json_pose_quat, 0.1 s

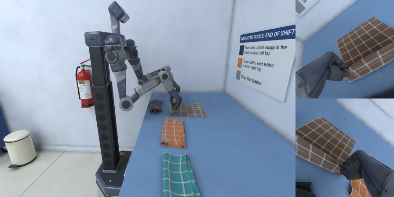R 440 -114 891, -20 10 -97, 98 0 -20, 0, tips 16 40 124, 22 52 126, 4 48 126, -13 47 122, -27 49 109. L 452 139 890, -20 -10 -97, -98 0 20, 0, tips 14 -38 125, 21 -51 126, 4 -48 126, -12 -47 122, -28 -49 110. Base. Camera 389 -1168 1282, -12 95 -30, 99 11 -4
{"right": {"position": [0.440, -0.114, 0.891], "rotation": [0.107, -0.708, -0.697, 0.035], "gripper": 0.000, "thumb": [0.016, 0.040, 0.124], "index": [0.022, 0.052, 0.126], "middle": [0.004, 0.048, 0.126], "ring": [-0.013, 0.047, 0.122], "little": [-0.027, 0.049, 0.109]}, "left": {"position": [0.452, 0.139, 0.890], "rotation": [0.107, 0.706, -0.699, -0.037], "gripper": 0.000, "thumb": [0.014, -0.038, 0.125], "index": [0.021, -0.051, 0.126], "middle": [0.004, -0.048, 0.126], "ring": [-0.012, -0.047, 0.122], "little": [-0.028, -0.049, 0.110]}, "base": [0.000, 0.000, 0.000]}

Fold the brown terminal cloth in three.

{"right": {"position": [0.455, -0.115, 0.888], "rotation": [0.141, -0.705, -0.691, 0.069], "thumb": [0.017, 0.054, 0.119], "index": [0.020, 0.041, 0.122], "middle": [0.005, 0.043, 0.123]}, "left": {"position": [0.470, 0.138, 0.886], "rotation": [0.141, 0.707, -0.690, -0.071], "thumb": [0.017, -0.057, 0.119], "index": [0.020, -0.040, 0.122], "middle": [0.005, -0.042, 0.123], "ring": [-0.012, -0.048, 0.122]}}
